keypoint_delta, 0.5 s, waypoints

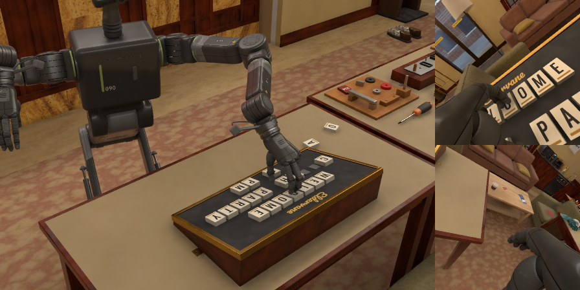R -570 781 1231, 0 100 1, 22 1 -98, 96, tips 15 -12 123, 21 106 124, 4 106 125, -13 107 122, -28 104 102. L 183 889 1147, 9 99 -12, -62 15 77, 68, tips 15 -6 125, 24 -89 126, 6 -89 126, -10 -40 66, -21 -39 59. Base. Camera 996, 0 55 83, 100 0 0

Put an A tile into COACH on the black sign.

R500499500 L538478592525495524454508499t500501500i500501500m501500501r500500500l500500500 B501500500
